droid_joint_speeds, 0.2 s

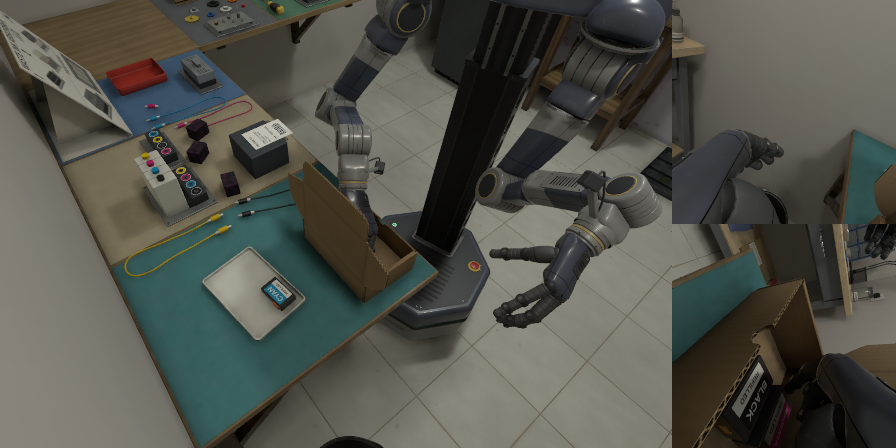R joints 42 31 -73 103 27 -61 -44, 520 -61 860, 55 -17 -82, 30 95 0, 49, tips 15 3 125, 15 90 125, 6 43 74, -10 41 64, -21 39 58. L joints -17 26 54 116 30 -97 16, 499 234 993, 33 -71 -62, -90 -43 0, 96, tips 15 12 123, 21 -106 124, 4 -106 125, -13 -107 122, -28 -104 102. Torso joints 562. Base. Camera 930 191 1562, -52 -35 -78, -57 82 1

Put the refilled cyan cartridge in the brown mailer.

[-0.10, 0.10, 0.10, 0.28, 0.00, -0.32, 0.19, 0.49, 0.000, 0.000, 0.000, 0.000, 0.000, 0.000, 0.000, 0.000, 0.000, 0.000, 0.000, 0.008, -0.002, -0.001, 0.008, 0.00, 0.00, 0.00, 0.00, 0.00, 0.00, 0.00, 0.00, 0.000, 0.000, 0.000, 0.000, 0.000, 0.000, 0.000, 0.000, 0.000, 0.000, 0.000, 0.000, 0.000, 0.000, 0.000, 0.000, 0.000, 0.000, 0.00]
